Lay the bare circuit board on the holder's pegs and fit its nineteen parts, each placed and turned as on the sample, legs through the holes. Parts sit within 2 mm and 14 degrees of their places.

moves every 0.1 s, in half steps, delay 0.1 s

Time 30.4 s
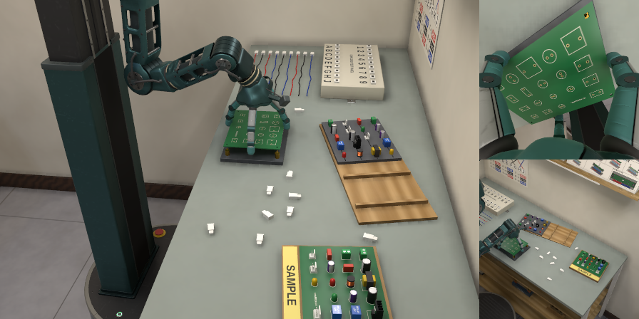C533 R501665539499600500407499464148t500411649i573542651m422545648e430630560

Rt498512504i495495502m512486506
Rt498512504i495495503m512486506
Rt498512504i495495503m512486506
R500500500502502499500t498512504i495495503m512486506
R499504498t498512504i495495502m512486506
R499508498t498512504i495495502m512486506
R502508499t498512504i495495502m512486506
R500508500t498512504i495495502m512486506
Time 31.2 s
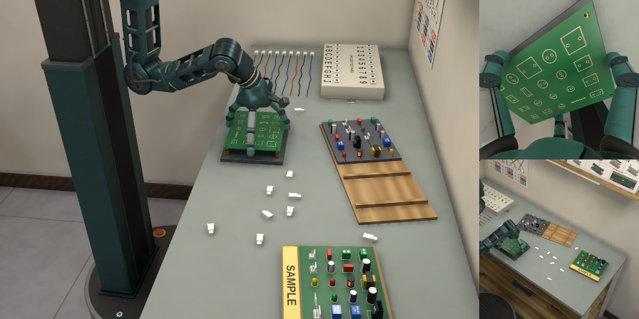C533 R501666538500600500406500465148t500411649i573542651m422545648e430630561

R500508500t498512504i495495502m512486506
R500506500t498512504i496495502m512486506
R500506500t498512504i496495502m513485506
Rt498512504i496495502m513485506
Rt498512504i496495502m513485506
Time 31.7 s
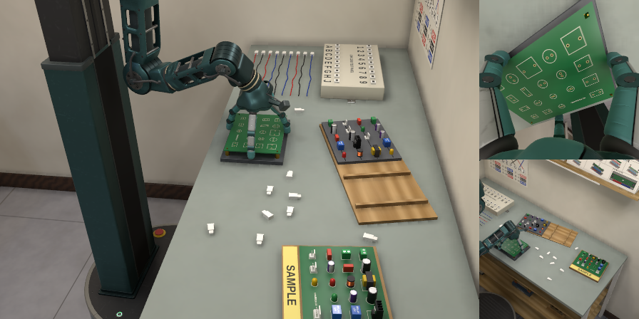C533 R502668538500600500406500465148t500411649i573542651m422545648e429630561

Rt498512504i496495502m512486506
Rt498512504i496495502m512486506
Rt498512504i496495502m512486506
R500500500t499507502i498497501m507492503
Rt500501500i500499500m501499500
Rt500499499i501500500m499500499
Rt500499499i501501500m499501499
Rt500498499i502501500m498501499
Rt500498499i502501500m498501499
Rt500493495i508505495m492504494
Rt500490493i513507490m489507492
Rt500492495i511506491m491505494
